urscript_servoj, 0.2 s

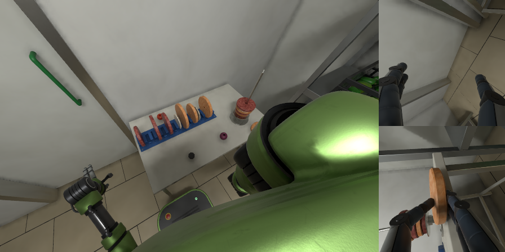R joints 90 7 47 140 -79 36, 244 -721 4, 70 -69 -18, -13 12 -98, 15, tips 0 -21 145, 12 12 156, -12 10 155. L joints 16 -13 123 0 -100 0, 477 335 86, 74 22 -64, -61 -18 -77, 126, tips 0 75 145, 12 -74 147, -12 -74 147. Torso joints 551. Base. Head -29 56. Camera 94 -35 826, 50 -27 -83, -48 -88 0
servoj([1.5790, 0.1188, 0.8272, 2.4480, -1.3715, 0.6364]) # right
rq_move(224) # right
set_thumb([0.000, -0.021, 0.145]) # right
set_index([0.012, 0.012, 0.156]) # right
set_middle([-0.012, 0.010, 0.155]) # right
servoj([0.2801, -0.2303, 2.1552, -0.0022, -1.7402, 0.0014]) # left
rq_move(0) # left
set_thumb([0.000, 0.075, 0.145]) # left
set_index([0.012, -0.074, 0.147]) # left
set_middle([-0.012, -0.074, 0.147]) # left
set_torso([0.551])
set_base([0.000, 0.000, 0.0000])
set_head([-0.4986, 0.9711])

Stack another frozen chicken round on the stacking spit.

servoj([1.5784, 0.1193, 0.8226, 2.4471, -1.3716, 0.6349]) # right
rq_move(254) # right
set_thumb([0.000, 0.004, 0.134]) # right
set_index([0.012, 0.011, 0.155]) # right
set_middle([-0.012, 0.010, 0.156]) # right
servoj([0.2792, -0.2301, 2.1552, -0.0026, -1.7404, 0.0022]) # left
set_base([0.000, 0.000, 0.0001])
